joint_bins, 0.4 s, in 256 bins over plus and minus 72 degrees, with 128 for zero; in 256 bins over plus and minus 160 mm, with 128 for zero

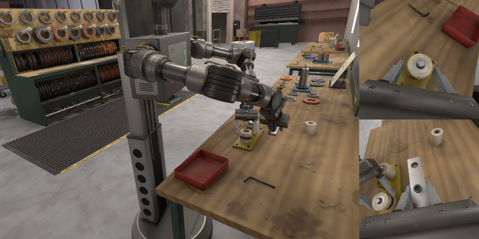R joints 85 21 -111 86 -24 9 -103, 597 3 125, 13 69 -71, 98 -18 0, 34. L joints 75 33 -111 110 -21 -11 -110, 461 36 64, 11 -69 -71, -99 -16 0, 72. Torso joints 854. Base. Camera 577 -1005 592, -38 83 -40, 92 39 -7

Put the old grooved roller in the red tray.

128 128 128 128 128 128 128 55 125 125 128 124 129 128 127 168 128 128 128 128
